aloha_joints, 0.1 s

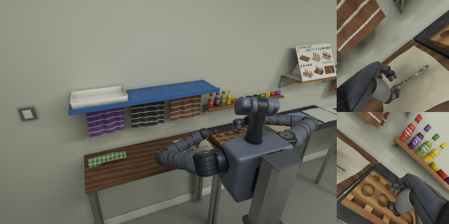R joints 90 74 -96 125 46 -57 62, 527 -285 978, 17 1 -98, 98 6 17, 26, tips 16 27 125, 21 67 126, 5 67 125, -13 68 121, -27 70 109. L joints 61 25 -74 111 22 -92 76, 546 35 917, 14 0 -99, -99 -3 -14, 28, tips 15 -25 124, 24 -69 125, 6 -68 125, -10 -41 66, -22 -39 60. Torso joints 683. Base. Camera -568 616 1816, 84 -29 -45, -32 -95 -1
[1.067, 0.428, -1.288, 1.933, 0.379, -1.611, 1.328, 0.30, 0.015, -0.025, 0.124, 0.024, -0.069, 0.125, 0.006, -0.068, 0.125, -0.010, -0.041, 0.066, -0.022, -0.039, 0.060, 1.572, 1.284, -1.681, 2.177, 0.802, -0.989, 1.082, 0.27, 0.016, 0.027, 0.125, 0.021, 0.067, 0.126, 0.005, 0.067, 0.125, -0.013, 0.068, 0.121, -0.027, 0.070, 0.109, 0.683, 0.000, 0.000, 0.000]

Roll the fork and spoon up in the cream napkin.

[1.062, 0.444, -1.291, 1.949, 0.367, -1.600, 1.327, 0.34, 0.015, -0.022, 0.124, 0.024, -0.072, 0.125, 0.006, -0.071, 0.125, -0.010, -0.040, 0.065, -0.021, -0.039, 0.059, 1.560, 1.254, -1.675, 2.196, 0.768, -1.005, 1.117, 0.32, 0.015, 0.023, 0.125, 0.021, 0.070, 0.126, 0.004, 0.070, 0.126, -0.013, 0.072, 0.121, -0.027, 0.073, 0.109, 0.683, 0.000, 0.000, 0.001]
